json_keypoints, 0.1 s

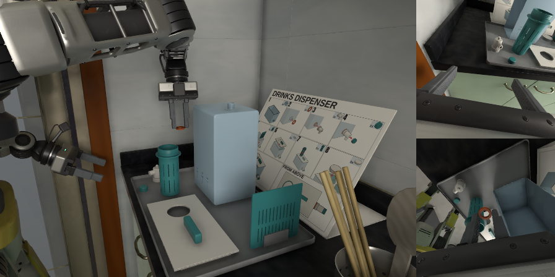R 469 21 1012, -11 -25 -96, 91 -41 0, 25. L 263 151 880, 83 -32 -45, -36 -93 0, 110. Base. Camera 59 -656 1205, 58 76 -29, 80 -60 -1
{"right": {"points": [482.2, 50.8, 1127.0, 448.6, 30.2, 1011.5, 489.9, 11.6, 1011.7]}, "left": {"points": [163.1, 190.1, 934.0, 239.4, 90.8, 879.8, 286.3, 212.1, 879.6]}, "base": [0.0, 0.0, 0.000]}

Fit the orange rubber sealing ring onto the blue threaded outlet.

{"right": {"points": [484.9, 43.7, 1176.0, 451.1, 23.5, 1060.5, 491.7, 4.3, 1060.7]}, "left": {"points": [163.1, 190.0, 934.1, 239.4, 90.8, 879.8, 286.3, 212.0, 879.6]}, "base": [-0.2, 0.0, 0.000]}
